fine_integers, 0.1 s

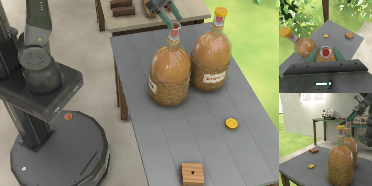R 503 309 411, 72 -7 -69, -9 -100 0, 52. Camera 861 -630 1171, -31 57 -76, 88 48 0
50310,30928,41144,28519,-1329,12141,5159

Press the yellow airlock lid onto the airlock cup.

50788,30781,42116,28522,-1327,12151,7359
